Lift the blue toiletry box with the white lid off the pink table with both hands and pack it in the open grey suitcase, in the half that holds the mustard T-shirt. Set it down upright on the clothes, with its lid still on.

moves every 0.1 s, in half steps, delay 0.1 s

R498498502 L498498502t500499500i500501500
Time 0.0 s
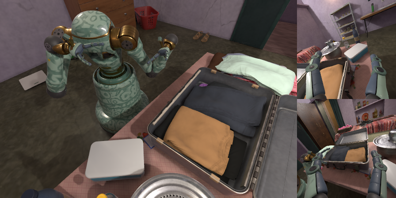C547 R449567369595507470469526408083t500451596i500549597e381620382 L505591393456507410420543542083t500550596i500451597e497644445

L506502502504500498500t500490500i500512500
L516508501512502495500t500488500i500512500
L530516500520504493500t500489500i500511500
L544524499527504490500t500492500i500510500
L550528496531504490500t500494500i500511500
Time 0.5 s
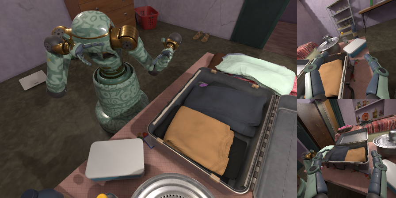C547 R449567369595507470469526408083t500451596i500549597e381620382 L510594393455518413423542548062t500537597i500464597e501641447

L552528494533504490500t500495500i500511500e550460522
L554526492535504489500t500495500i500504500e553448534
L554526492535506489500t500494500i500504500e550446526
L551526490533506492500t500498500i500502500e547442519
L553528488534504494500t500504499i500504499e547438517
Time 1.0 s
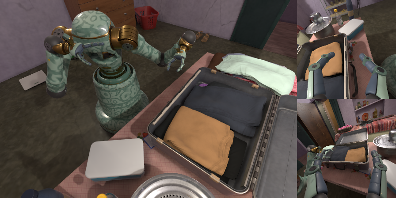C547 R449567369595507470469526408083t500450596i500549597e381620382 L524603391454549426429530564043t500528597i500475597e514630454

L553528486536504493500t500498500i500501500e546442503
L553530484536506493500t500498500i500502500e543446489
L553532484534506494500t500497500e543436489
L553536482534506494500i500502500e539440481
L553544482534506496500t500498500e534450467
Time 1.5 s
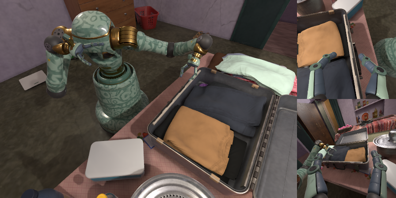C547 R449567369595507470469526408083t500450596i500549597e381620382 L539613387454573449434511574039t500527597i500477597e526613455

L551554482532506496500t500497500i500499500
L537554487524506496500i500498500
L518544495512502499500
L506528500504500500500
hold
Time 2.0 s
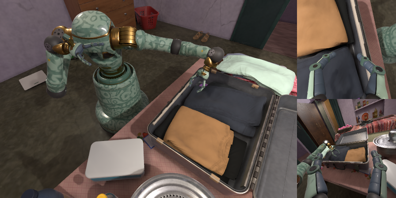C547 R449567369595507470469526408083t500450596i500549597e381620382 L549627383454583468438496578037t500524597i500476597e532605447

hold
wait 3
L496496502
L496494502
hold
hold
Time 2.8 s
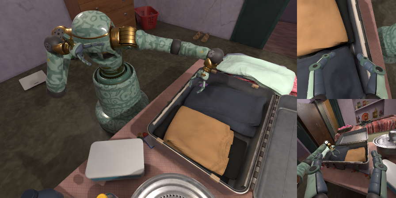C547 R449567369595507470469526408083t500450596i500549597e381620382 L549626383454583468438496578037t500524597i500476597e532605447

L500504500
L502534500
L502562500
L494560504
L485544513
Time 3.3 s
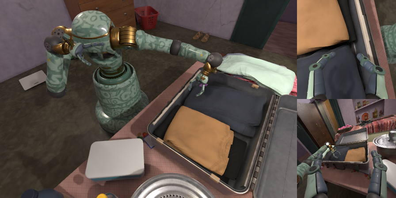C547 R449567369595507470469526408083t500450596i500549597e381620382 L549634383454583468438496578037t500524597i500476597e532607447

L468522526
L455506537
L453498542
L449502544t500508502
L445506548t500519505
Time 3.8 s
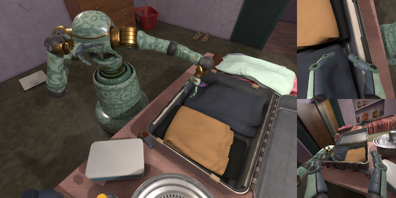C547 R449567369595507470469526408083t500450596i500549597e381620382 L541638390454583467438497578013t500500589i500476597e526612458

L445510548t500529511
R500498502 L447510548t500537516
R496498504 L498496502500500500500t500545522i500508500
Lt500553521i500516499
L505508492t500547514
